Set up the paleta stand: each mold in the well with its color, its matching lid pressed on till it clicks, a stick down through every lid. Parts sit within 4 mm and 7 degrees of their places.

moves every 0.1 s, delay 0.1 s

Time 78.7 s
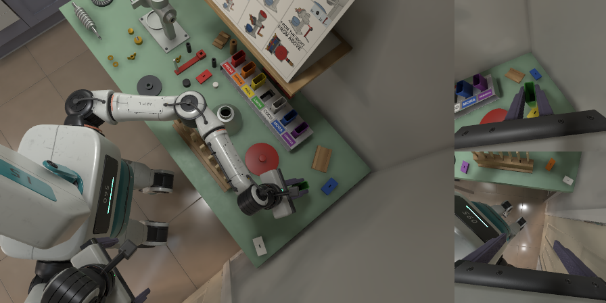C576 R441686226500600500559500419128e400639166 L559734282566572522533499405025e476693331

L484483553500492500500
L485483553500493500500e491491542
L485484553500494501500e489491540
L485485554500494501500e487494539
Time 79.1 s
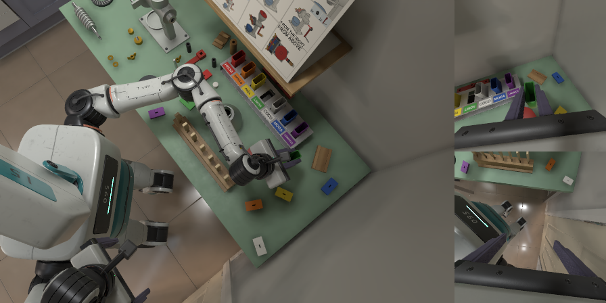C576 R441686226500600500559500419128e400639166 L552725308563571530543499410025e472689354

L486487554500494501500e485495537
L487489554500494501500
L488491554500494501500
L488494554500494501500
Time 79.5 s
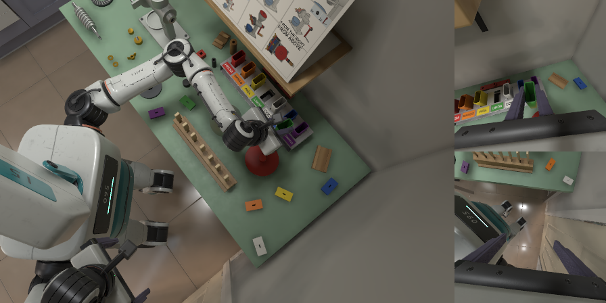C576 R441686226500600500559500419128e400639166 L547720329560572534550500413025e467688367

L489499555500494501500
L490505555500495501500e476504532
L491514550500496500500e476506529
L492524542500496500500
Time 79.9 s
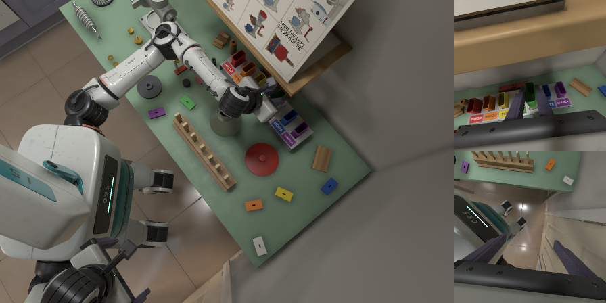C576 R441686226500600500559500419128e400639166 L542720353556573539557500418025e457690382

L495529529500497501500
L498526514500498501500
L499517504
L499507501
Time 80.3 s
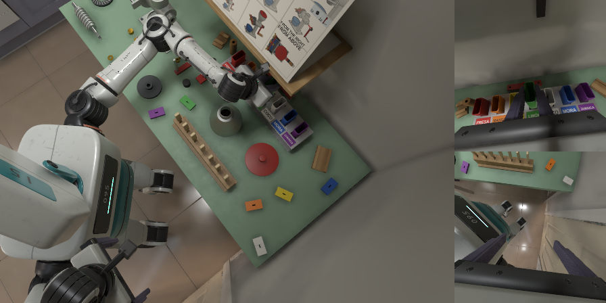C576 R441686226500600500559500419128e400639166 L540731366554573541560500420025e451695390

hold
hold
hold
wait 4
L501502499500500499500
